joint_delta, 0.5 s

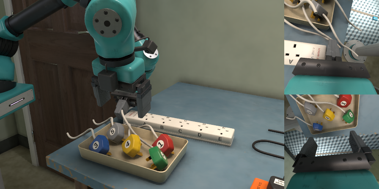R joints -7 48 72 -8 62 -66, 744 -195 168, 0 22 -98, 98 -21 -5, 94. L joints -5 57 84 45 54 56, 640 28 36, -12 -81 -57, -99 14 0, 0. Camera 953 -710 390, -29 89 -34, 95 30 -1

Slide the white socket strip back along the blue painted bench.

R500501499500500500500 L479418552496507536551
